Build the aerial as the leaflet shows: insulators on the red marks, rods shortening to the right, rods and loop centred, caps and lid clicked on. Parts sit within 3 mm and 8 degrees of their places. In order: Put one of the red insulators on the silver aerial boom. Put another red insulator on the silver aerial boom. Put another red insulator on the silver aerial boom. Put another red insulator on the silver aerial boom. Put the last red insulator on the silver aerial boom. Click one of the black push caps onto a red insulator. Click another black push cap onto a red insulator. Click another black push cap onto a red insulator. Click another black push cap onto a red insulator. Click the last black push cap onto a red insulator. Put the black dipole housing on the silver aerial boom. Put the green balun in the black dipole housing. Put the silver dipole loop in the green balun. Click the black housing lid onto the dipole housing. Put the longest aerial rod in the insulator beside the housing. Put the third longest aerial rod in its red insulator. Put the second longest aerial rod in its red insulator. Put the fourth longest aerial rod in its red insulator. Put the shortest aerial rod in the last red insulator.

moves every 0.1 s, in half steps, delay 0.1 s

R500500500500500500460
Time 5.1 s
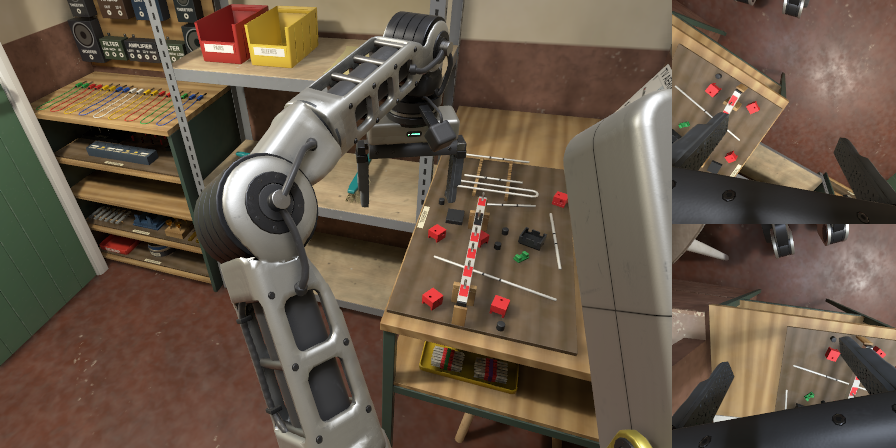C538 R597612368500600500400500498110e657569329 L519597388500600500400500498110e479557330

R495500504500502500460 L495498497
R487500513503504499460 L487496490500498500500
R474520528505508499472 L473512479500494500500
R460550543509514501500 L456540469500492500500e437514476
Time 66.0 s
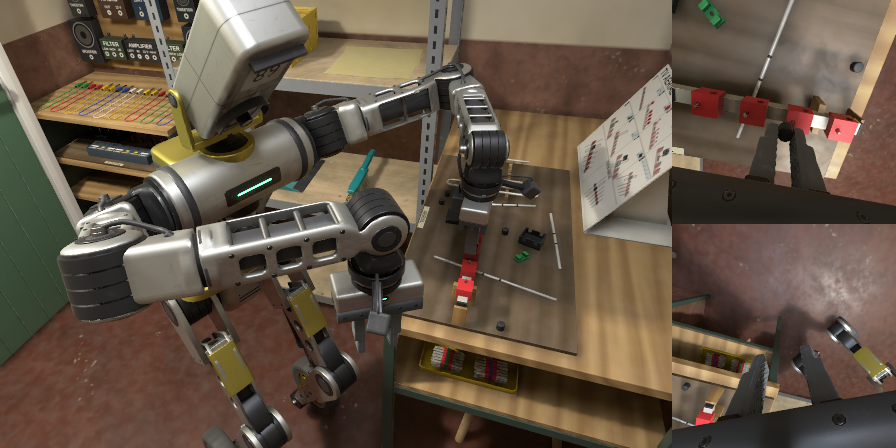C538 R506636356500600500402500481035e436582340 L556653423501600501464501407014e557600496

L496506495499498502500
hold
hold
L503506499
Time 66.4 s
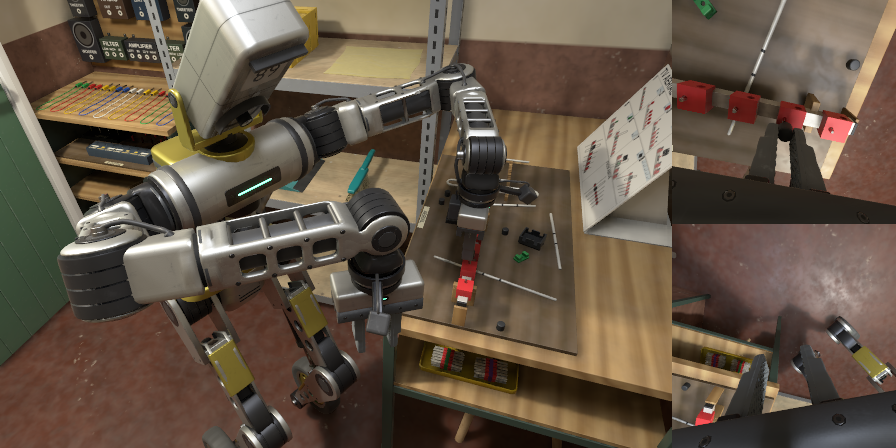C538 R506636356500600500402500481035e436582340 L555654422500600500466500406014e558600494

L504514500
L502518501
L502516501
L500516500
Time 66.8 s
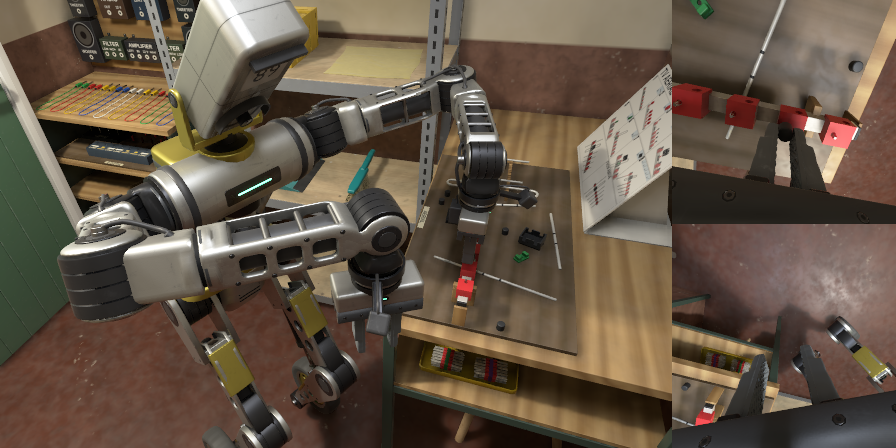C538 R506636356500600500402500481035e436582340 L555658422500600500466500406014e558601494

L500516500
L500516500
L500514500
L500516500
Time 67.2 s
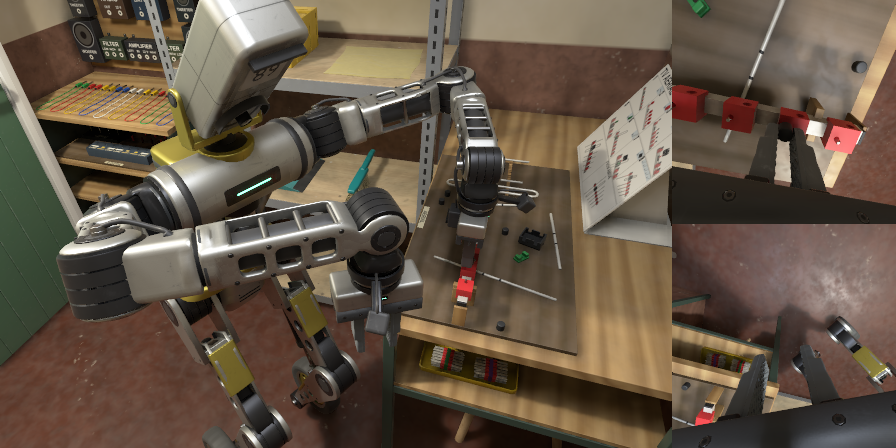C538 R506636356500600500402500481035e436582340 L555659422500600500466500406014e558601494

hold
L503508499
L503502499
L503500499
hold
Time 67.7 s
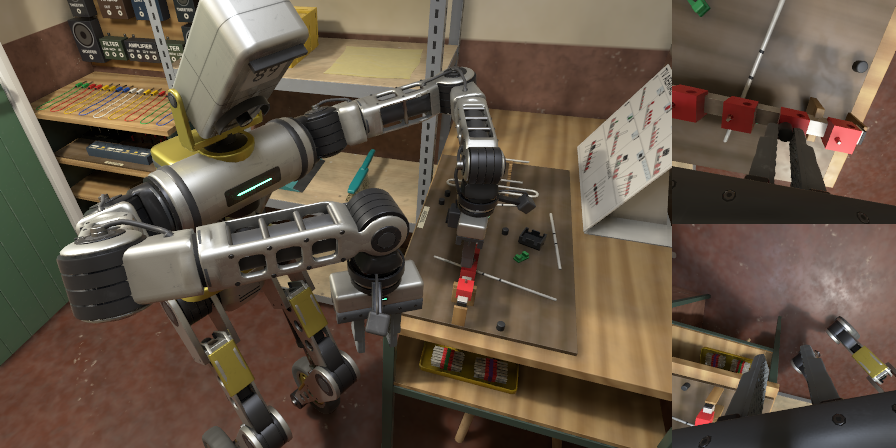C538 R506636356500600500402500481035e436582340 L555660422500600500466500406014e558602494

hold
L501500498501500498510
L501500498501500498508
hold
hold
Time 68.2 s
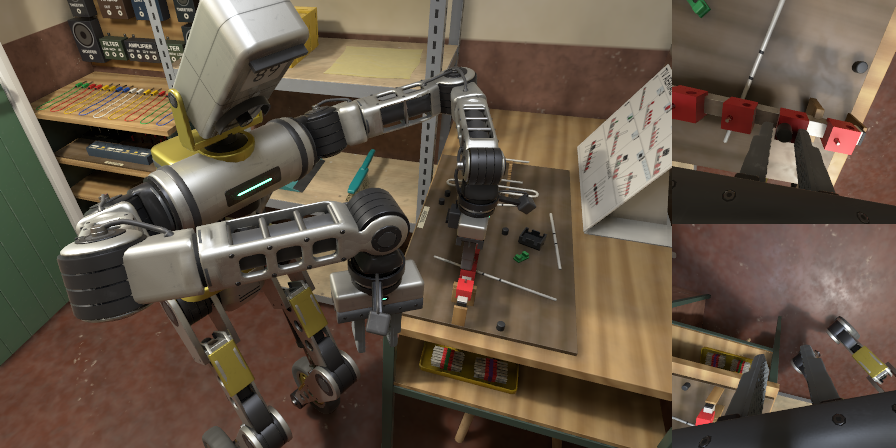C538 R506636356500600500402500481035e436582340 L555660422500600501466501406023e558601493

hold
hold
L500488500
L502474501
L501466510500498500500
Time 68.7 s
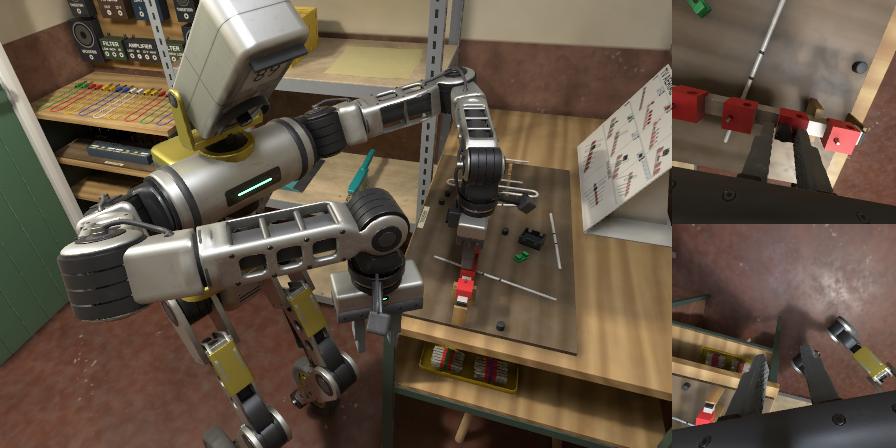C538 R506636356500600500402500481035e436582340 L555659422500600501466501406022e558601493

L502468524500496500500
L504480559500492500500
L507492593500488500507
L510506616500482500500
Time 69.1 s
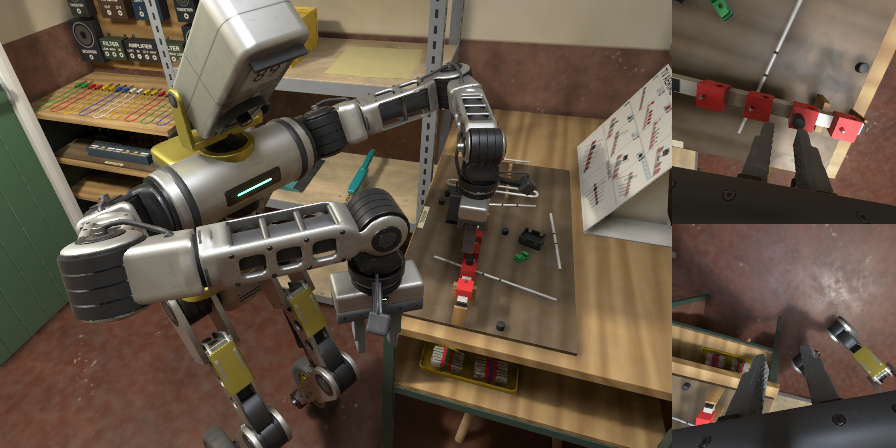C538 R506636356500600500402500481035e436582340 L556652431501600500470500405022e554603506

L509516620500478500500
L509520620502476501500
L511522621502474501500
L510522623502474501500e414566584
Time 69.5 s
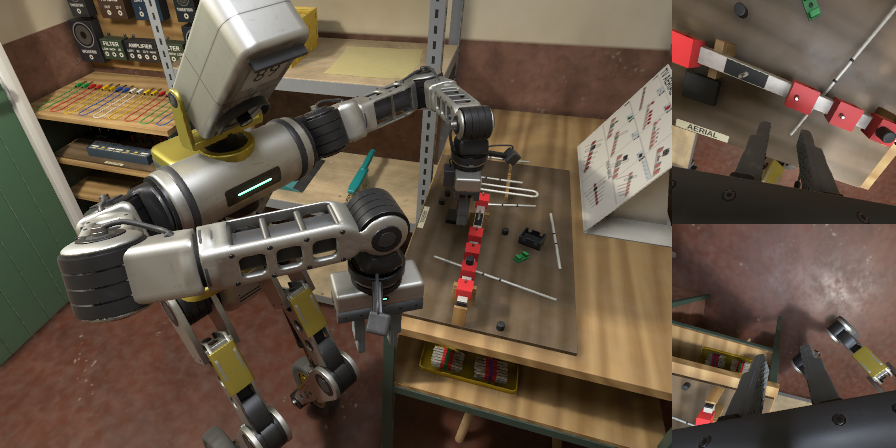C538 R506636356500600500402500481035e436582340 L558655453500600500484500401029e544612523

L508522622500474500500e407558573
L509524620500476500500e402530565
L510524623502478501500e398498560
L511524621502480501500e402478551
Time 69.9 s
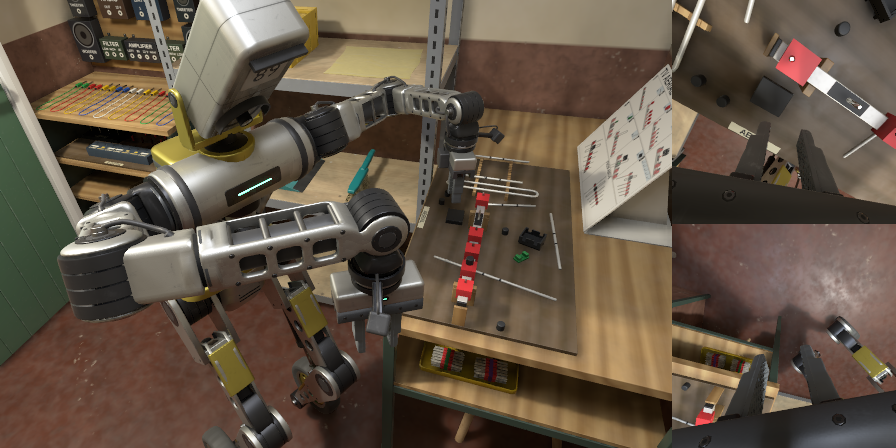C538 R506636356500600500402500481035e436582340 L560660480500600499503499400029e524623540

L512526612503482499500
L508528584503488499500
L505528554500492500500
L502518527
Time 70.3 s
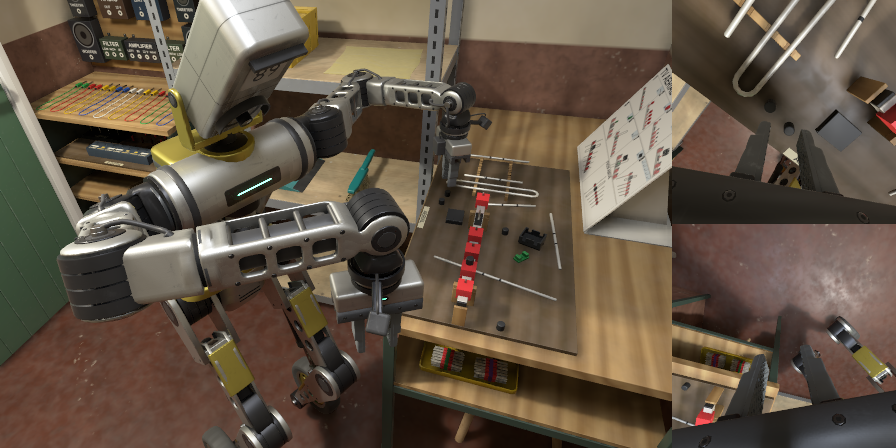C538 R506636356500600500402500481035e436582340 L561665503500600500516500401029e506621548

hold
hold
hold
hold
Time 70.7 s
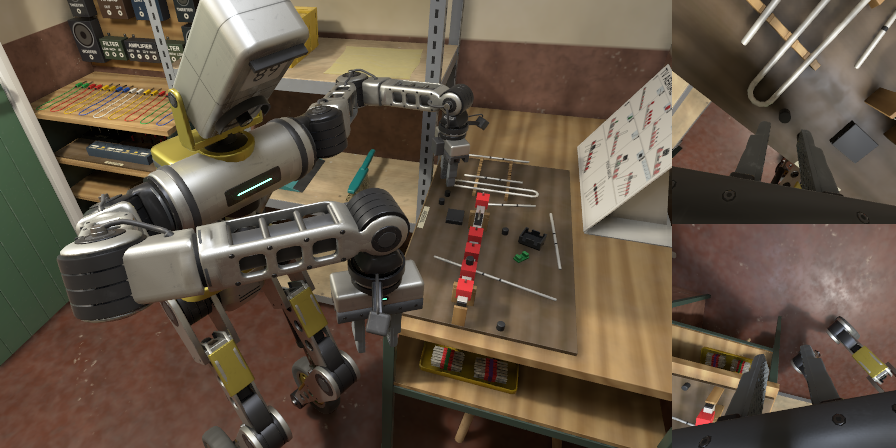C538 R506636356500600500402500481035e436582340 L562668506500600500518500402029e504621549

L498512499
L498524499
L500536500
L500540500e497504501
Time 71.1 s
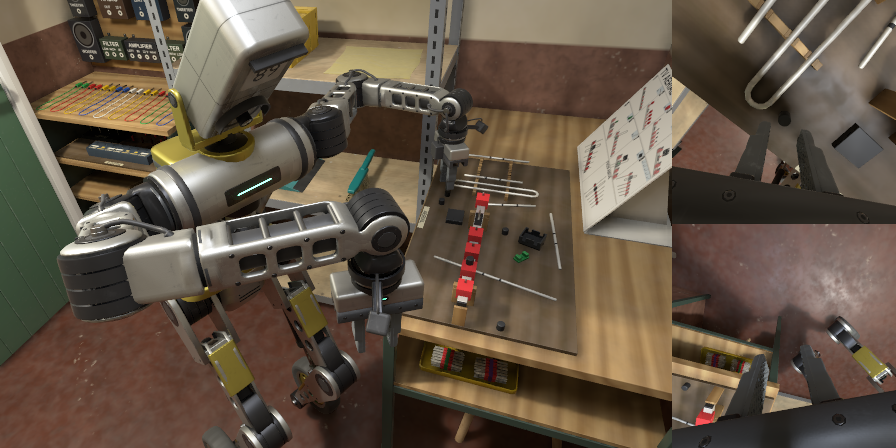C538 R506636356500600500402500481035e436582340 L562672506500600500518500402029e503621549

L500534500e497506501
L500524500e497504501
L502512501501500498500e501504498
Le500500500
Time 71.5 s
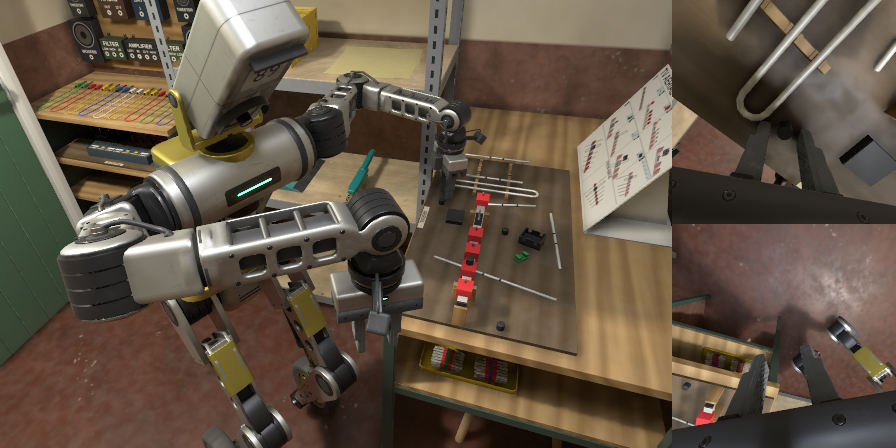C538 R506636356500600500402500481035e436582340 L562678506500600500518500402029e503622549

hold
L498500499500500500471
hold
L500500500
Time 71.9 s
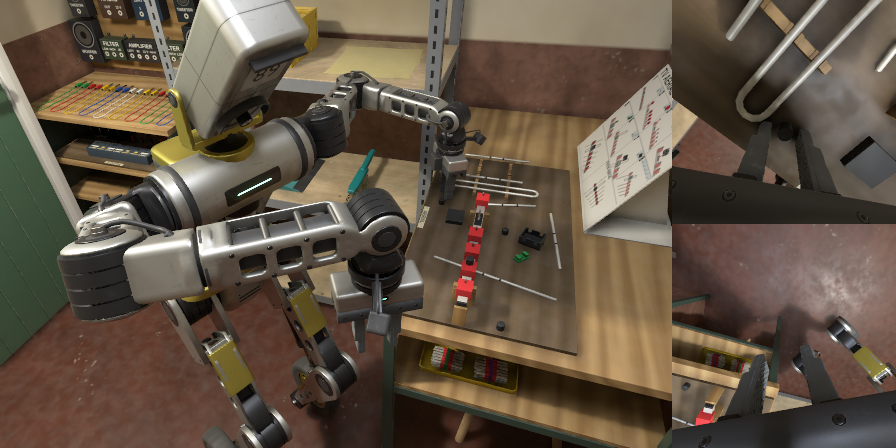C538 R506636356500600500402500481035e436582340 L562678506500600500518500402014e503622549

hold
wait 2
L503480495500504500500
L508458486500510500500
L516442465500522500500e539496489
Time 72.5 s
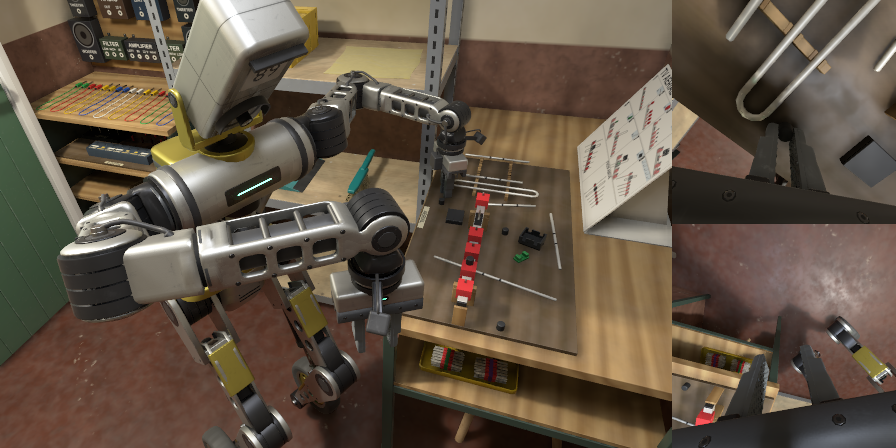C538 R506636356500600500402500481035e436582340 L562676506500600500516500401014e504621549

L528436447500534500500e563492480
L536438433500542500500e578490472
L539444428500546500500e582486465
L539448428500542500500e581484458
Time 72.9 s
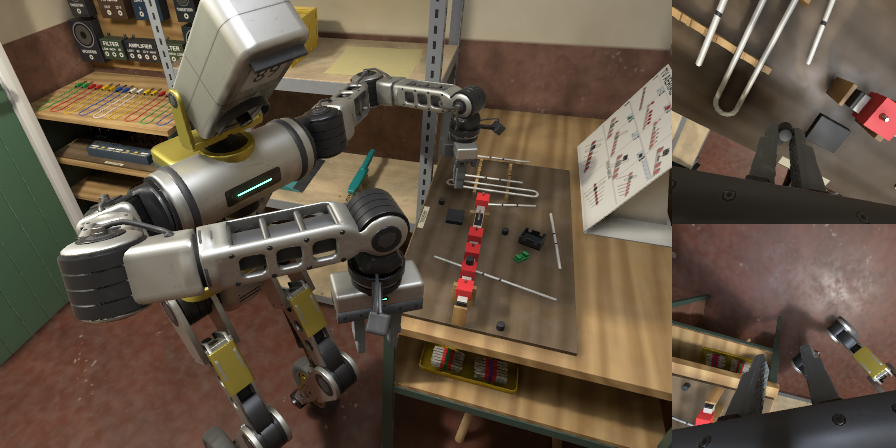C538 R506636356500600500402500481035e436582340 L568661493500600500489500401014e520619543

L534458432500536500500
L528476447500522500500
L518494466500510500500
L509502485
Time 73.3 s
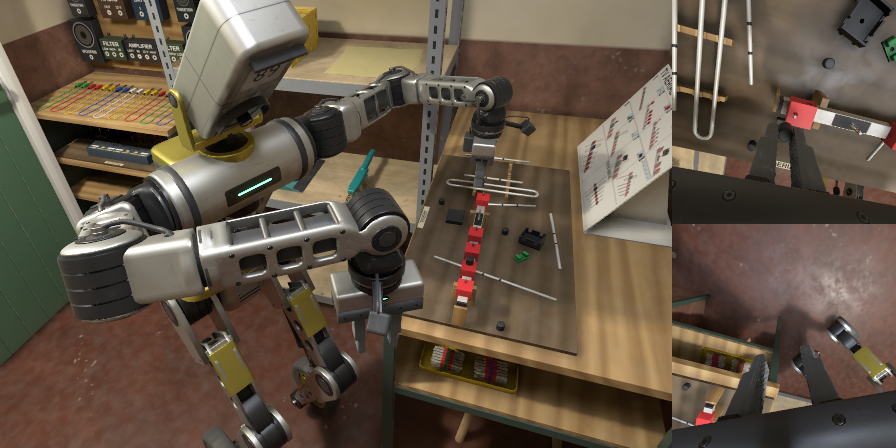C538 R506636356500600500402500481035e436582340 L575654480500600500467500406014e532616535

hold
L500500500
hold
hold
L500508500
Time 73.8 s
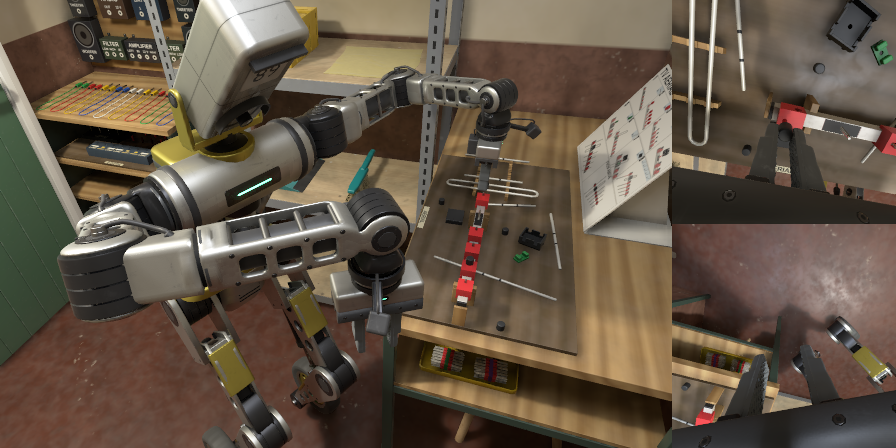C538 R506636356500600500402500481035e436582340 L576654479500600500466500406014e533616535

L500514500
L500518500
L500518500
L500516500
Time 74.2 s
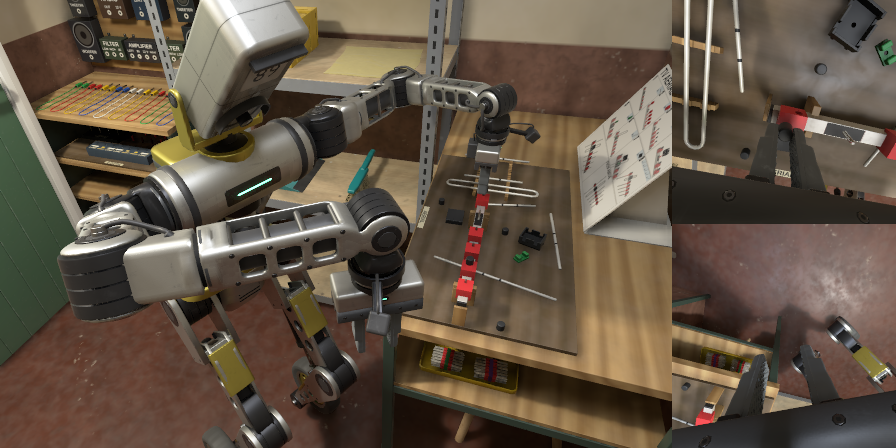C538 R506636356500600500402500481035e436582340 L576658479500600500467500406014e532616535

L500516500
L501516498
L501514498
L502514497
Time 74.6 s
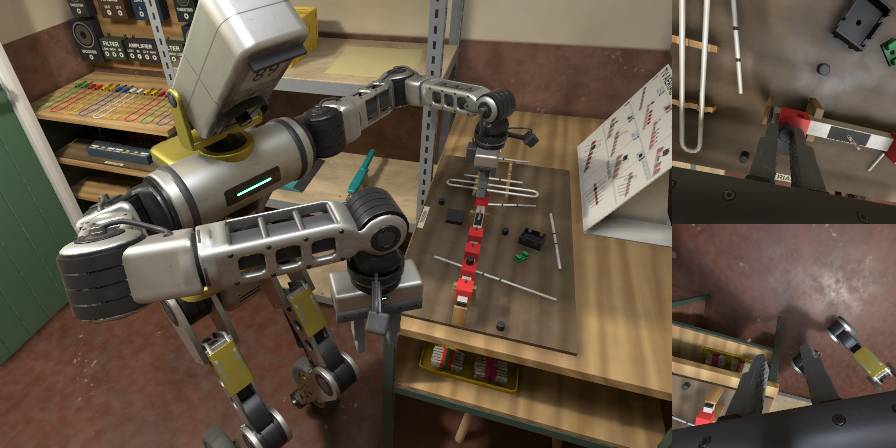C538 R506636356500600500402500481035e436582340 L576660479501600500467501406014e532615536

hold
L501508498
L501502498
L501500498
hold
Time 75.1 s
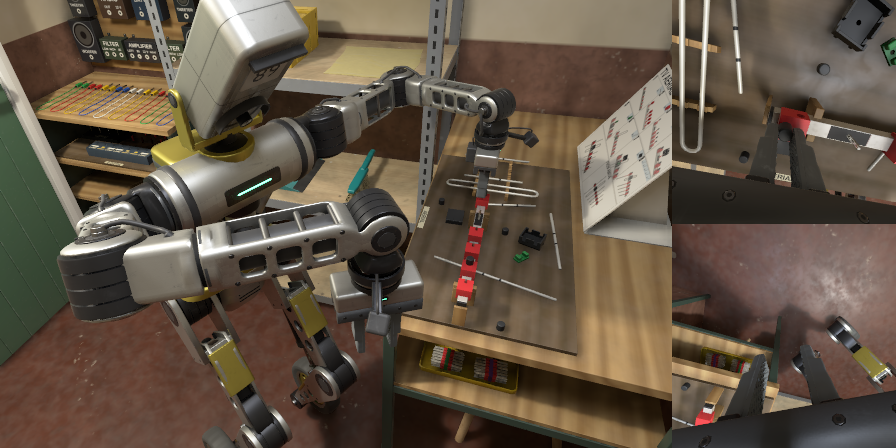C538 R506636356500600500402500481035e436582340 L576660479500600500467500406014e532615535

hold
hold
L501500498500500500510
L501500498500500500508
hold
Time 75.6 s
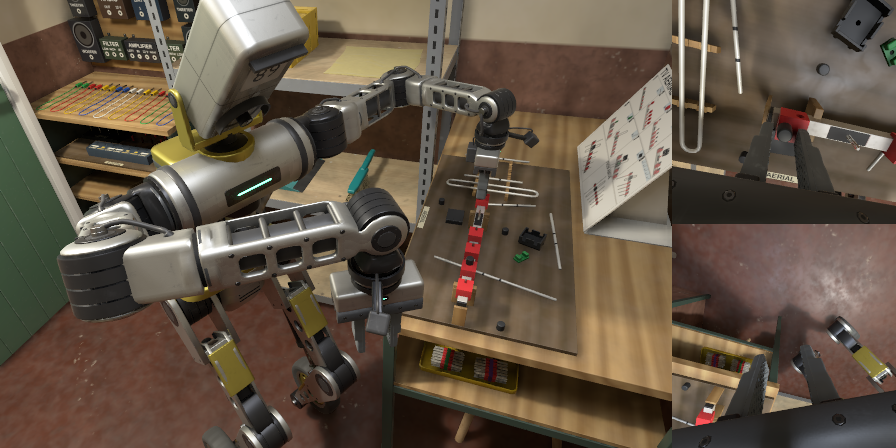C538 R506636356500600500402500481035e436582340 L576660479500600500467500406024e532615535

hold
hold
hold
L500482500
L499464502
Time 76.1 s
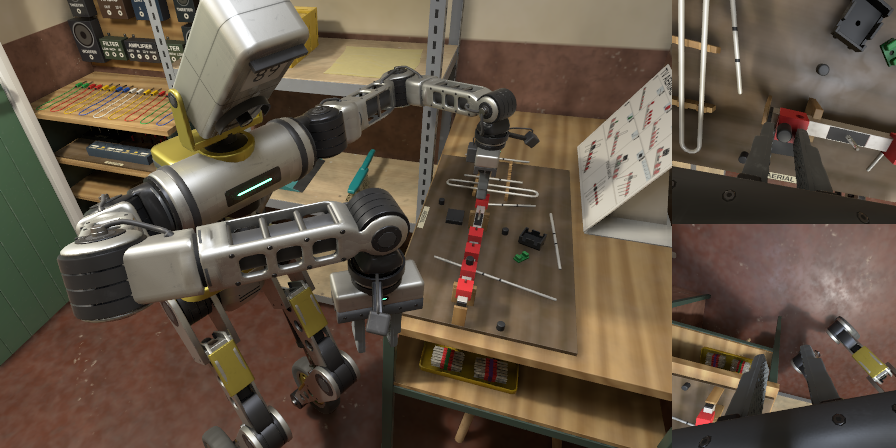C538 R506636356500600500402500481035e436582340 L576659479500600500467500406022e532615535

L489466510
L478482522500500500507
L464508541e453518532
L450530556e433524541
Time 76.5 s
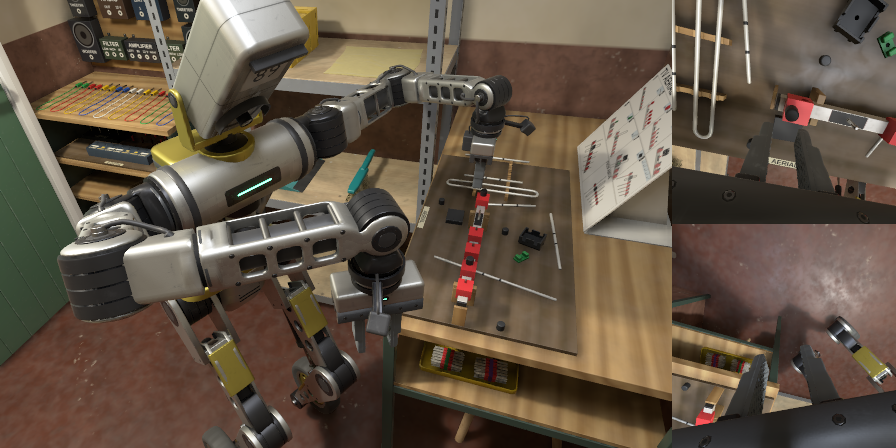C538 R506636356500600500402500481035e436582340 L573654483501600500467500406029e530616537

L444546562499502502500e417520545
L446552559e412520541
L461548542
L477540523
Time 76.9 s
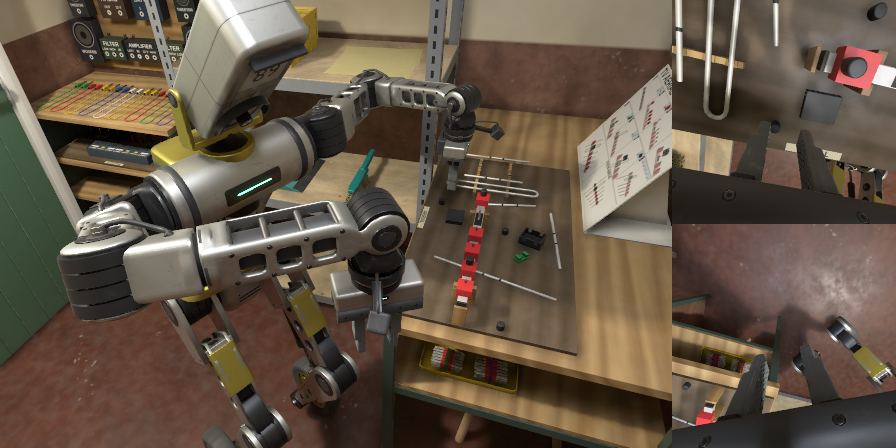C538 R506636356500600500402500481035e436582340 L560665496500600500466500406029e510621547

L489522510
hold
hold
hold
L502512501
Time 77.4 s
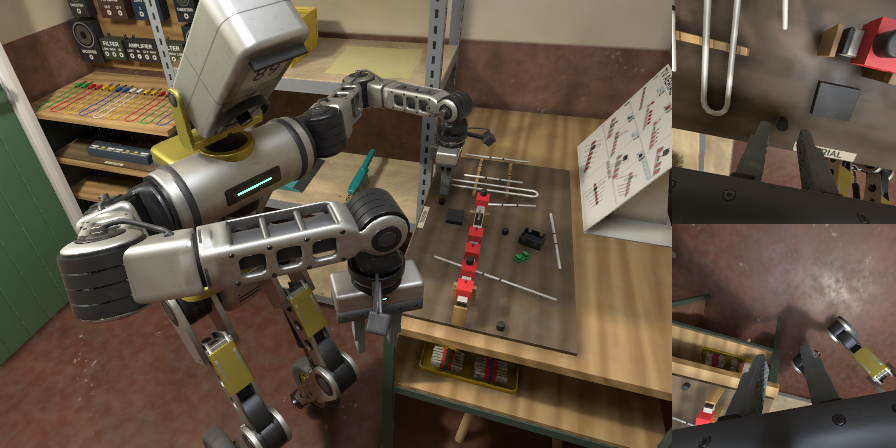C538 R506636356500600500402500481035e436582340 L559667497500600500466500406029e508621547

L500526500
L500536500
L500540500
L500534500
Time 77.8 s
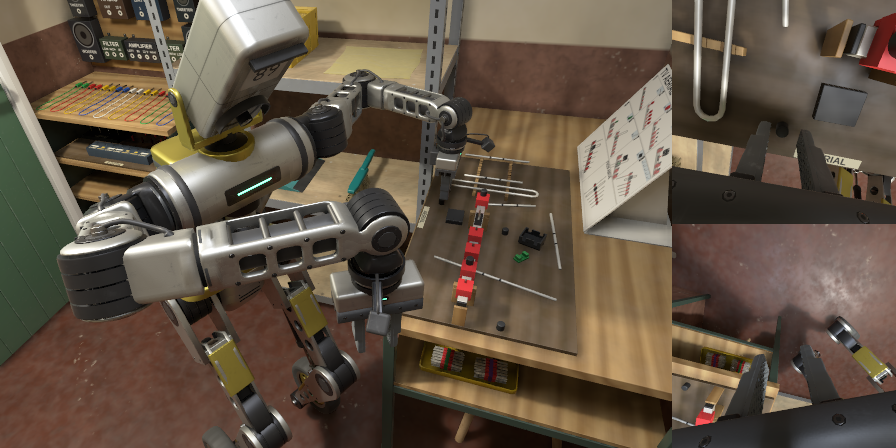C538 R506636356500600500402500481035e436582340 L559673497500600500466500406029e508620548

L500524500e496504502
Le497510501
L500502500
hold
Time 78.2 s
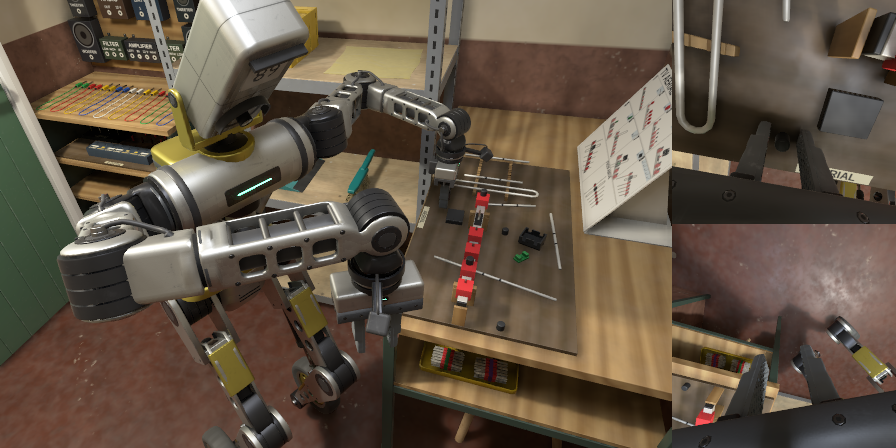C538 R506636356500600500402500481035e436582340 L559678497500600500466500406029e508621548

L500500500500500500471
hold
hold
hold
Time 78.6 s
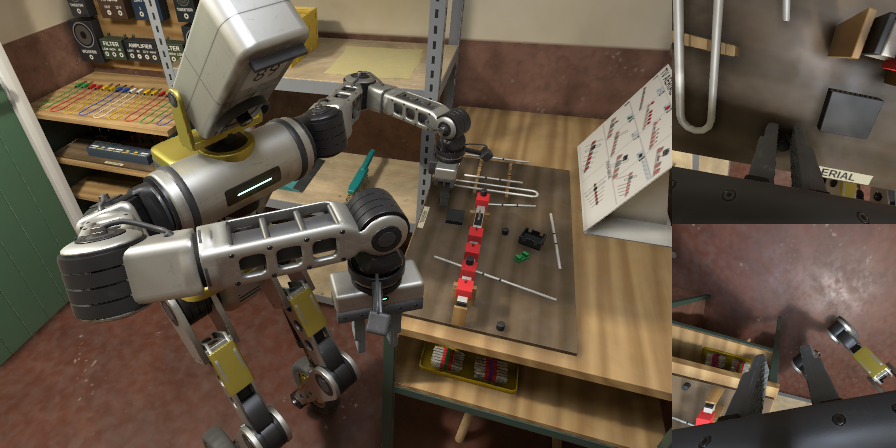C538 R506636356500600500402500481035e436582340 L559678497500600500466500406014e508621548

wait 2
L501480494
L502460480
L507450450
L513446421
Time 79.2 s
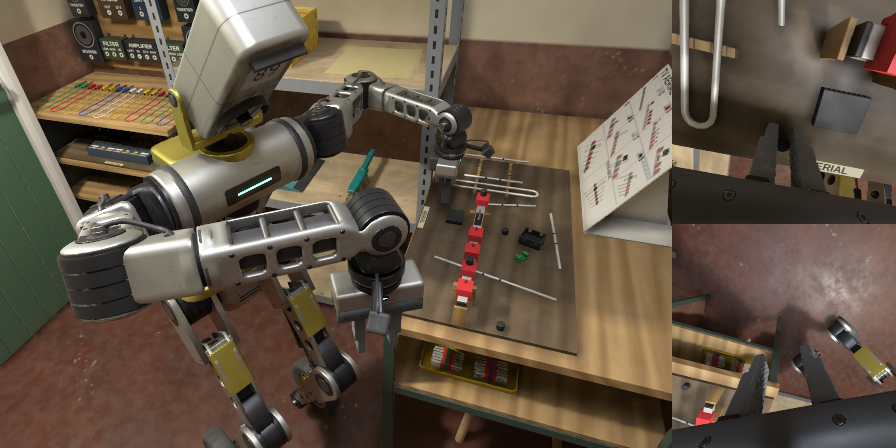C538 R506636356500600500402500481035e436582340 L559673495500600500466500406014e509621547

L517448403
L516454395
L516456393
L516458393
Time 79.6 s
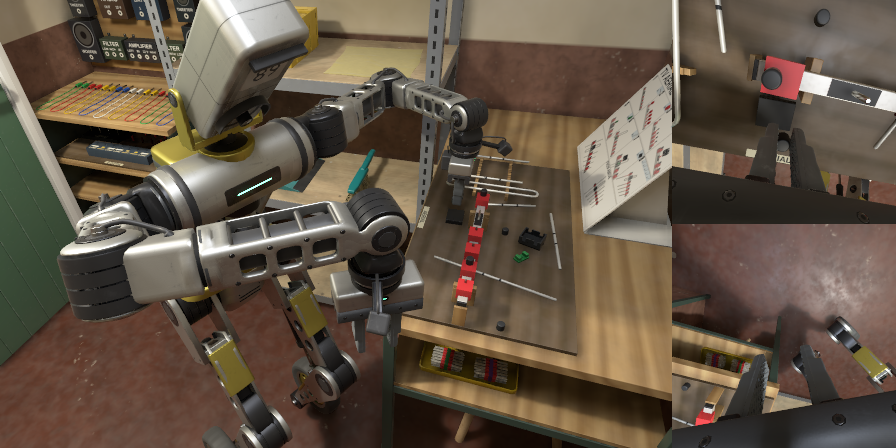C538 R506636356500600500402500481035e436582340 L563661473500600500466500406014e533616534

L516462395
L515470402
L510486425
L506500452
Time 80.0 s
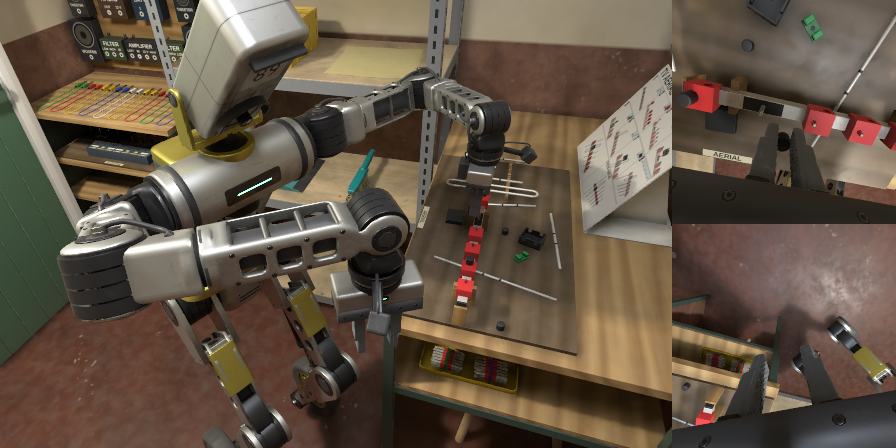C538 R506636356500600500402500481035e436582340 L566654453500600500466500406014e546612521

L505504477
hold
hold
hold
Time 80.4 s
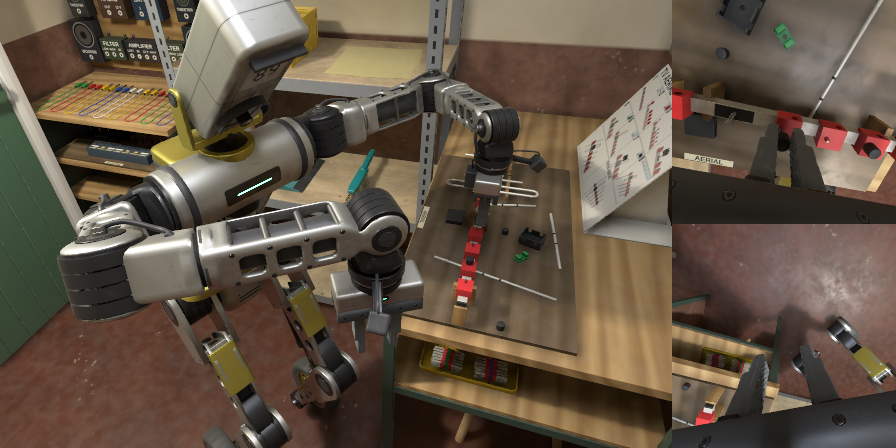C538 R506636356500600500402500481035e436582340 L567654446500600500466500406014e550611515

hold
L500506500
L500514500
L502518501
L502518501
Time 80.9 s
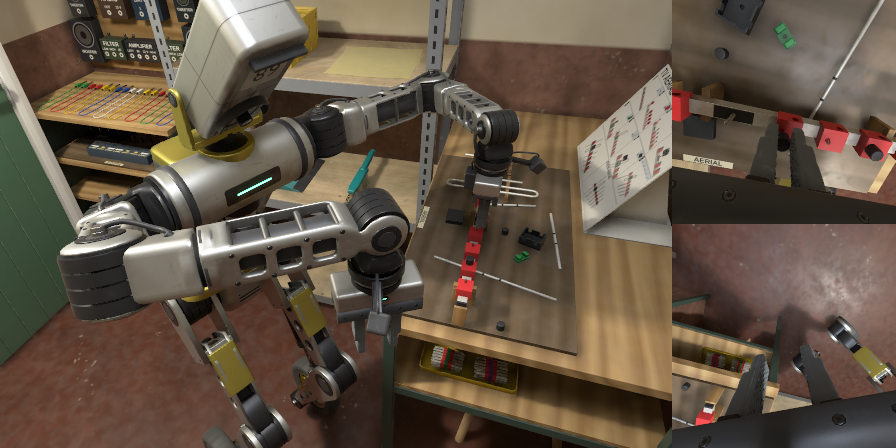C538 R506636356500600500402500481035e436582340 L567656446500600500466500406014e550611516

L500518500
L500516500
L500514500
L500516500
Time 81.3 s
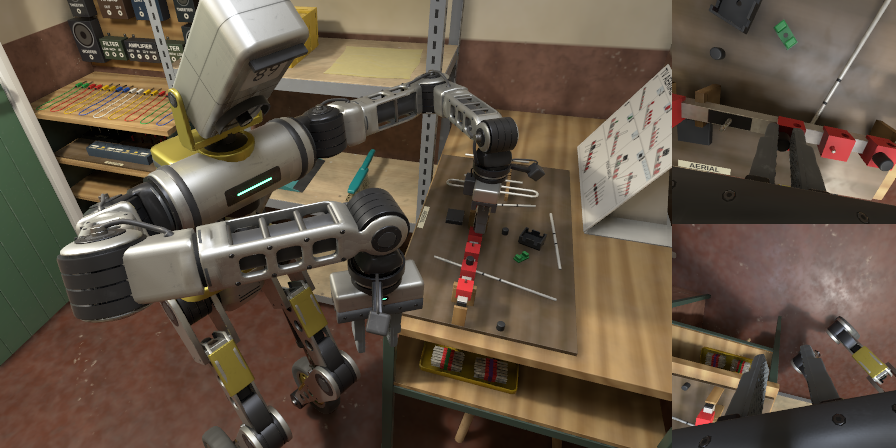C538 R506636356500600500402500481035e436582340 L567659447500600500466500406014e549611516

L500516500
hold
L501508498
L501504498
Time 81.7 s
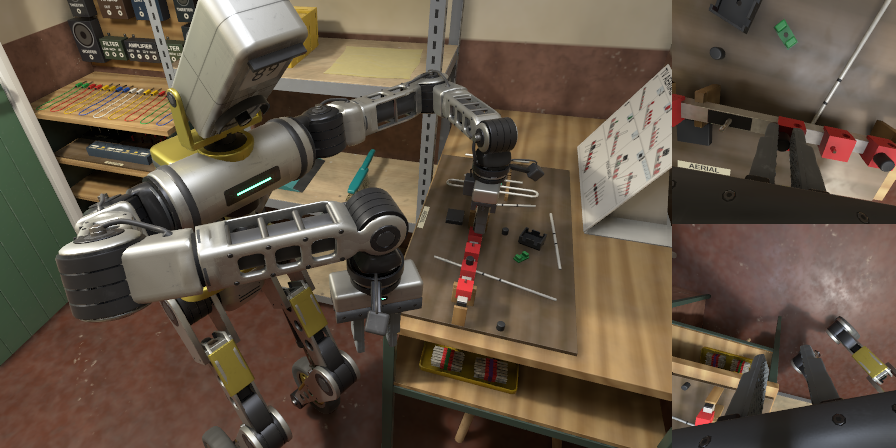C538 R506636356500600500402500481035e436582340 L567659447500600500466500406014e549612516

L501502498
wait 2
L501502498500500500510
L501502498500500500508
hold
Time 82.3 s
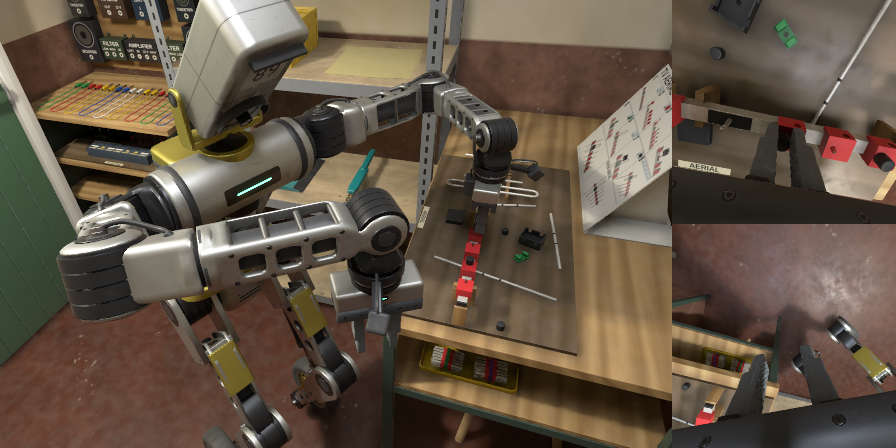C538 R506636356500600500402500481035e436582340 L567659447500600500466500406022e550612516

hold
hold
hold
L500480500
L503462502
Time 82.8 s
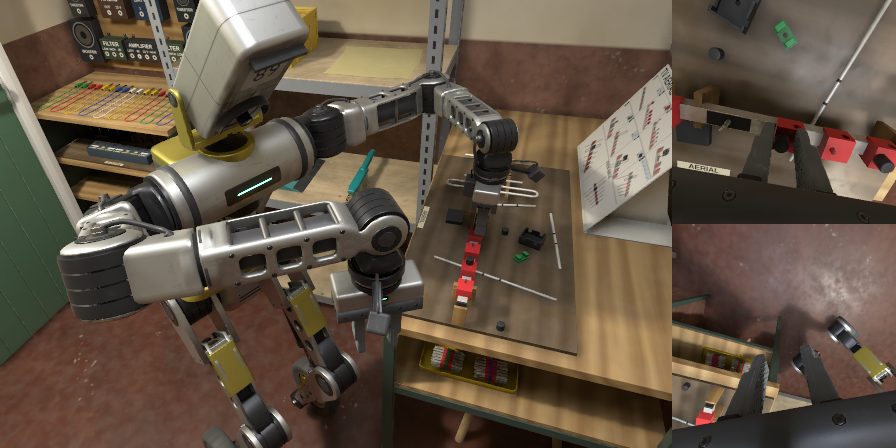C538 R506636356500600500402500481035e436582340 L567660446500600500466500406022e550612516

L516464512
L535480528500500500508
L555504547
L571526561
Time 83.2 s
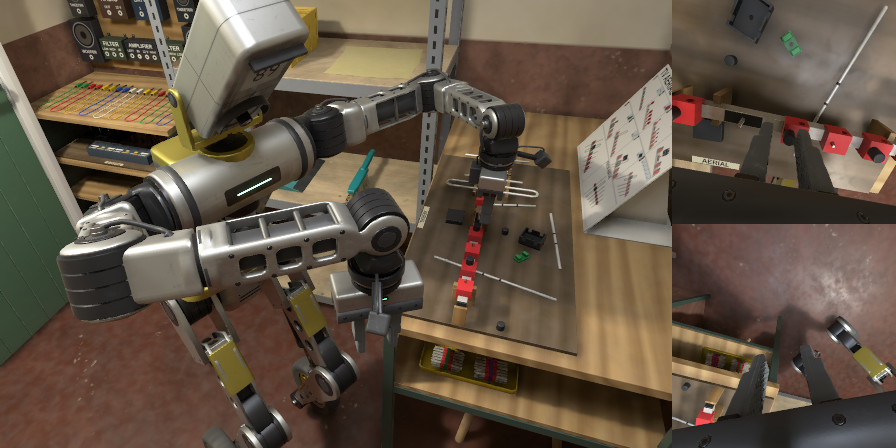C538 R506636356500600500402500481035e436582340 L571653449500600500466500406030e549611517

L573544565
L565554558
L545554539
L524546519
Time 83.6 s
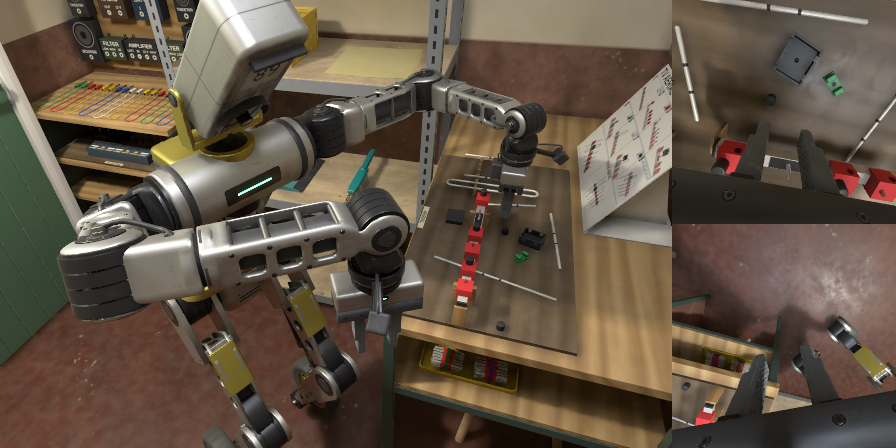C538 R506636356500600500402500481035e436582340 L586661463499600500466500406030e546613522

L509526508
hold
hold
L499500497
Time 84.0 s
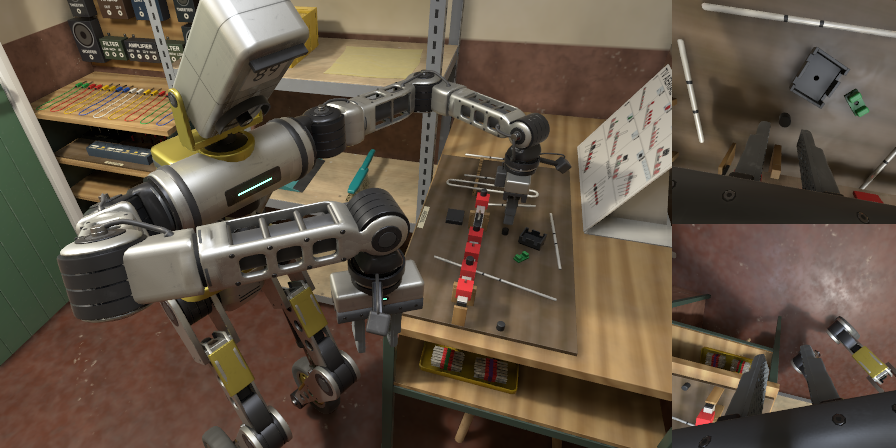C538 R506636356500600500402500481035e436582340 L589667465499600500466500406030e545613522

hold
hold
L500512500
L500524500
L500536500
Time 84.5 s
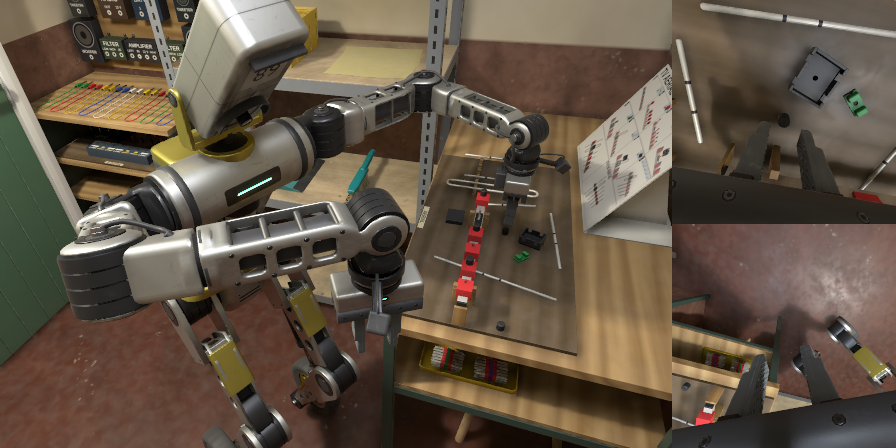C538 R506636356500600500402500481035e436582340 L589668465500600500466500406030e545613522

L500542500
L500534500
L500524500
hold
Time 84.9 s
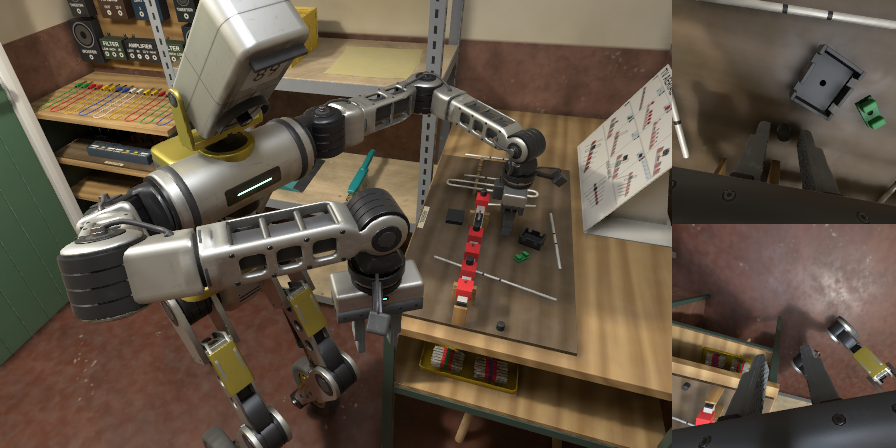C538 R506636356500600500402500481035e436582340 L589676465499600500466500406030e546614522

L500504500
hold
L500500500500500500470
hold
